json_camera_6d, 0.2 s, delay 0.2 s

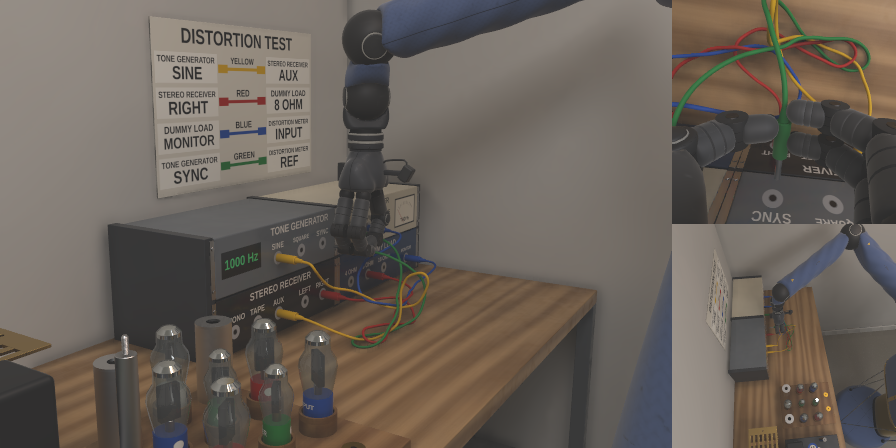R 48 49 1206, -1 98 20, -48 17 -86, 6, tips 0 -16 159, 15 11 161, -15 13 161. Base. Camera 403, 0 -98 -19
{"arm": {"position": [0.048, 0.049, 1.206], "rotation": [0.878, 0.099, -0.468, -0.478, 0.170, -0.862], "gripper": 0.006, "thumb": [0.000, -0.016, 0.159], "index": [0.015, 0.011, 0.161], "middle": [-0.015, 0.013, 0.161]}, "base": [0.000, 0.000, 0.000]}

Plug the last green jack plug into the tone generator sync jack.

{"arm": {"position": [0.031, 0.046, 1.216], "rotation": [0.874, 0.093, -0.477, -0.485, 0.172, -0.857], "gripper": 0.000, "thumb": [0.000, -0.012, 0.157], "index": [0.015, 0.008, 0.159], "middle": [-0.015, 0.009, 0.159]}, "base": [0.000, 0.000, 0.000]}
